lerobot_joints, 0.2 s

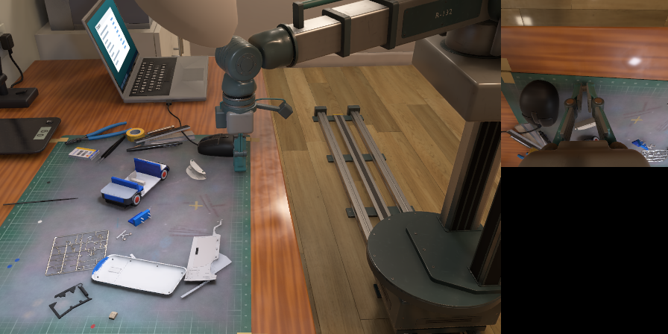R joints -23 85 87 87 0 -85 20, 632 245 17, 0 0 -100, -5 100 0, 8. Torso joints 553. Camera 655 1093 552, -5 -84 -54, -100 6 0
{"j1.pos": -22.9, "j2.pos": 84.9, "j3.pos": 86.8, "j4.pos": 86.8, "j5.pos": -0.1, "j6.pos": -84.8, "j7.pos": 20.2, "grip.pos": 8, "t1.pos": 553.4}

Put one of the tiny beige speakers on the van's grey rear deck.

{"j1.pos": -22.9, "j2.pos": 86.4, "j3.pos": 86.7, "j4.pos": 86.7, "j5.pos": -0.1, "j6.pos": -86.4, "j7.pos": 19.8, "grip.pos": 5, "t1.pos": 553.4}
